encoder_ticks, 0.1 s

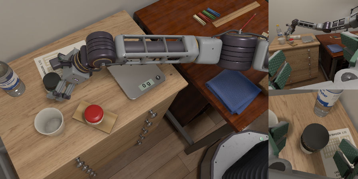R joints 42 55 -11 53 -139 59 10, 690 -810 895, 56 -36 -75, -54 -84 0, 105. L joints 46 31 -26 96 -55 81 -38, 537 51 1134, -25 -96 -13, -94 21 28, 112. Torso joints 279. Camera 708 -426 1536, -30 -31 -90, -82 57 7
2530,2673,1919,2650,466,2715,2160,105,2575,2406,1754,3142,1423,2971,1614,112,279

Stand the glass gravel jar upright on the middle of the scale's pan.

2567,2639,1897,2562,457,2660,2126,105,2575,2406,1755,3142,1424,2971,1614,112,279
